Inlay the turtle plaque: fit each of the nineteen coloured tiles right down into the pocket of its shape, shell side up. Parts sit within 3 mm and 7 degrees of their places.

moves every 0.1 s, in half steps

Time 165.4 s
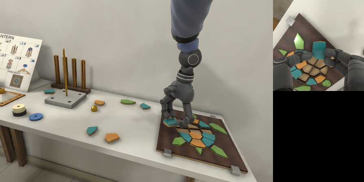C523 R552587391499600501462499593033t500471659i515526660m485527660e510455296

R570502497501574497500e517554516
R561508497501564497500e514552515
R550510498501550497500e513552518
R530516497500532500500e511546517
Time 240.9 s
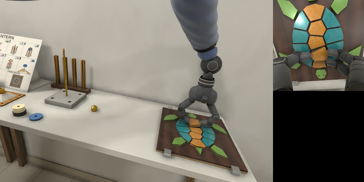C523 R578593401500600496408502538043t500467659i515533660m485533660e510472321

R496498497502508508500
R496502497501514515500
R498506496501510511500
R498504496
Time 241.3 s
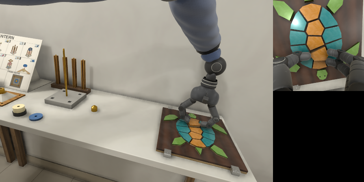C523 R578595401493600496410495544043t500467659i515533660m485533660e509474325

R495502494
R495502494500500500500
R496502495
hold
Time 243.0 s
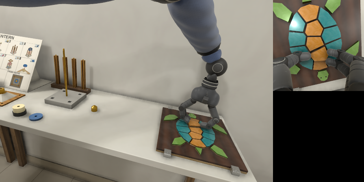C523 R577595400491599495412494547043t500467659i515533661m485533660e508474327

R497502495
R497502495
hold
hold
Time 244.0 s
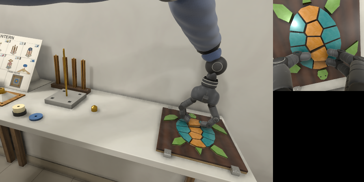C523 R577593401492600496412495547043t500467658i515533661m485533660e509473326

R459454502503500496500e510500471
R445462507
R432476511501500497500
R425490515e503494483
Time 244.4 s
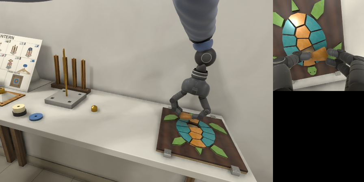C523 R565587403495600497412497547043t500467658i515533661m485533660e512472316

R414494515502500499500e496470491
R394492520502500499500e488450495
R375494523502500499500e489460496
R372498525504502498500e496486497
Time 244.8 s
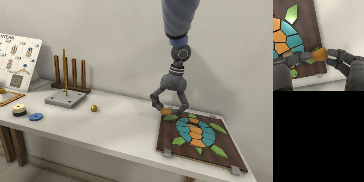C523 R542587409497600498412498547043t500467658i515533661m485533660e510463312

R384510523
R408524521504500498500
R435534514
R465534506502500499500
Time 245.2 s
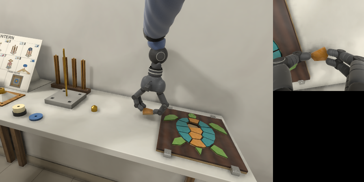C523 R526592413499600499412499547043t500467658i515533661m485533660e511465311

R487524500502500499500
R496510497
hold
hold
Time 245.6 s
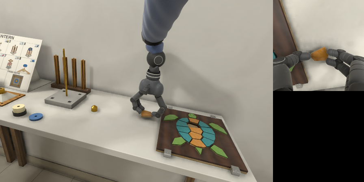C523 R524595413499600500412500548043t500467658i515533661m485533660e511467312

R497496499
hold
hold
R498496496502500499500t500503499i500496498m500496498
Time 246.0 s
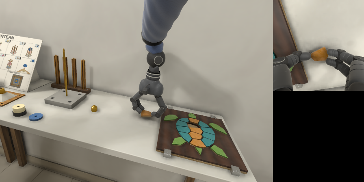C523 R524595413499600500412499547043t500467658i515533661m485533660e511467312

hold
R496502497
R497510499
R497514499
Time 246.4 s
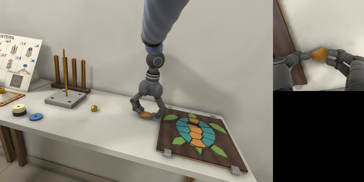C523 R524597414500600501412499547043t500467659i515532660m485532660e511468312

R499512498
R498504496
hold
R498498496
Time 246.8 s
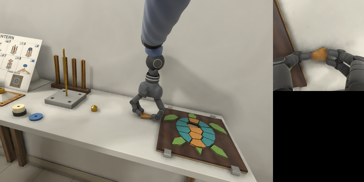C523 R524599414500600501412499547043t500467659i515532660m485532660e512469312

hold
Rt500504499i500497499m500497499
R498498496t500502500i500499500m500499500
Rt500499500i500501500m500501500
Rt500498500i500502500m500502500
Rt500496501i500504503m500504503
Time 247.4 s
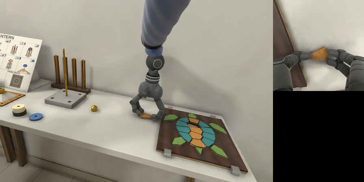C523 R524599414500600501412499547044t500466659i515533660m485533660e512470312

Rt500495502i500505505m500505505
Rt500496503i500503504m500503504
hold
Rt500500502
hold
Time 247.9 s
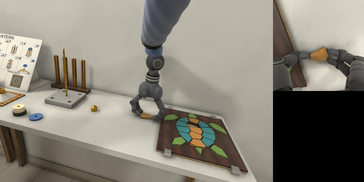C523 R524599414500600501412499547054t500461662i515537664m485537664e512470312

hold
Rt500499500
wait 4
R499496498
hold
hold
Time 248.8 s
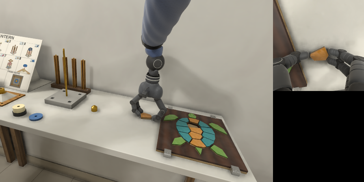C523 R524599414500600501412499547054t500461663i515537664m485537664e512470312

hold
R498488496500496500500t500505496i500495496m500495496
R498478496500490500500t500503500i500498500m500498500
R497472499500472500500t500501499i500497497m500498497
R497472499500454500500t500499501i500501500m500501500
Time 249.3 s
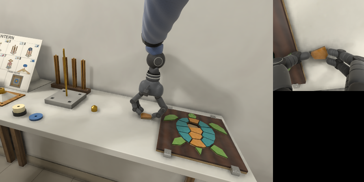C523 R524596414500600501408499538048t500464661i515535663m485535663e511467312

R496472497500436500500t500501500i500499499m500499499
R496472497500424500500t500502498i500501500m500501500
R497472499500418500500t500502499i500499499m500499499
R499472498500416500500t500502498i500498498m500498498
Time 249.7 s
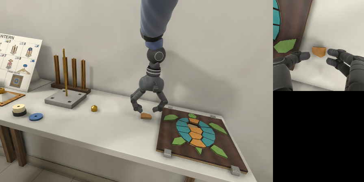C523 R524591414500600500401500486047t500465660i515534662m485535662e507457314

R496472497500416500500t500500499i500500499m500499500e475450521
R495474498500416500500t500502499i500499500m500499500
R490480503500414500500t500499500i500499499m500499499
R488490503500414500500t500501500i500497499m500497498
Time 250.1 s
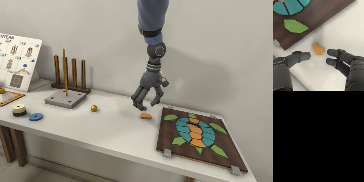C523 R523587414500600500429500430045t500466659i515533661m485533661e501445318

R490504503500416500500i500500499m500500499
R491516500501420502500t500500499
R496518500503432501500i500501500
R496516497502444499500
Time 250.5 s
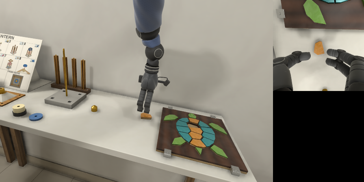C523 R522590415499600500479500402044t500466658i515533660m485533660e497440324

R496510497502460499500
R496504497500474500500
R499500498501486502500
R499498498
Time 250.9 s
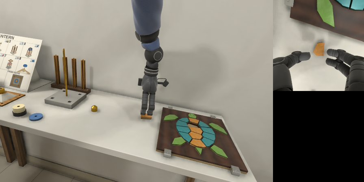C523 R521592415499600500502500400044t500466658i515533660m485533660e495438327

hold
hold
R496506497
R496516497
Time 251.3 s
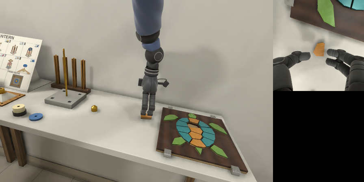C523 R521593415499600501502501400044t500466658i515533660m485533660e495439326

R498522496499500498500
R499522498
R497514499
R497506499
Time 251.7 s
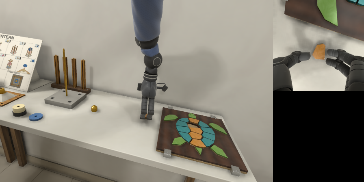C523 R521598415500600500502500400044t500466658i515533660m485533660e496442328

hold
R498498496
hold
hold
Rt500506500i500496500m500496500
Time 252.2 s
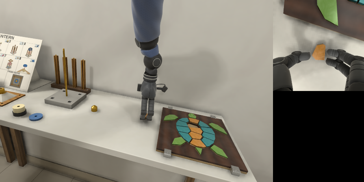C523 R521598415500600500502500400044t500466658i515533660m485533660e496442328

Ri500495500m500490500
Rt500506500m500495500
Ri500495500m500495500
Rt500498500i500495500m500500501
